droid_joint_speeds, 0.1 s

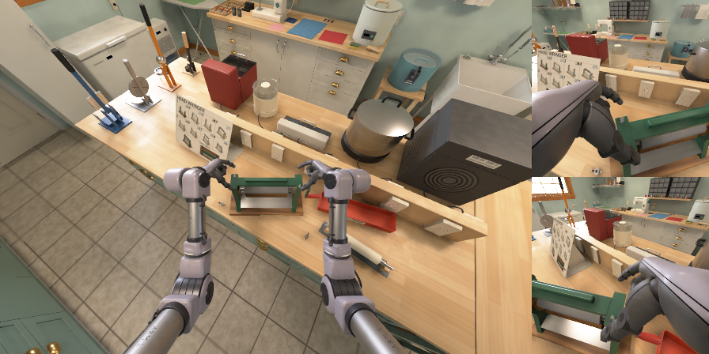R joints 21 -3 101 22 -82 21, 587 -151 274, -1 56 -83, 100 -6 -5, 60, tips 15 -5 124, 25 98 126, 5 43 74, -11 40 66, -27 37 59. L joints 22 -4 100 20 -82 21, 592 145 274, -1 -56 -83, -100 -7 5, 60, tips 15 5 124, 25 -97 126, 5 -43 74, -11 -40 66, -27 -38 59. Torso joints 796. Base. Head 0 60. Camera 227 0 902, 50 0 -87, 0 -100 0

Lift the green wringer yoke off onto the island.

[0.02, 0.00, -0.02, 0.00, -0.02, 0.03, 0.37, 0.000, 0.000, 0.000, 0.000, 0.000, 0.000, 0.000, 0.000, 0.000, 0.000, 0.000, 0.000, 0.000, 0.000, 0.000, 0.00, 0.00, 0.00, 0.00, 0.00, 0.00, 0.37, 0.000, 0.000, 0.000, 0.000, 0.000, 0.000, 0.000, 0.000, 0.000, 0.000, 0.000, 0.000, 0.000, 0.000, 0.000, 0.000, 0.000, 0.000, 0.00, 0.00, 0.00]
